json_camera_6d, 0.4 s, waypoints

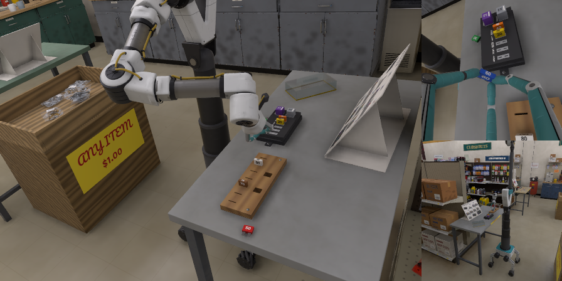R 171 -33 1200, 28 17 95, 44 85 -28, 18, tips 0 -30 200, 3 6 202, -9 4 200. Base. Camera 1636, -15 -82 -55
{"arm": {"position": [0.171, -0.033, 1.200], "rotation": [0.854, -0.495, -0.162, 0.442, 0.853, -0.279], "gripper": 0.018, "thumb": [0.000, -0.030, 0.200], "index": [0.003, 0.006, 0.202], "middle": [-0.009, 0.004, 0.200]}, "base": [0.000, 0.000, 0.000]}

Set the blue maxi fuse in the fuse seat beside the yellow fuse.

{"arm": {"position": [0.233, -0.075, 1.250], "rotation": [0.440, -0.896, -0.063, 0.778, 0.415, -0.471], "gripper": 0.003, "thumb": [0.000, -0.012, 0.196], "index": [-0.004, -0.016, 0.195], "middle": [-0.007, 0.004, 0.200]}, "base": [0.000, 0.000, 0.000]}
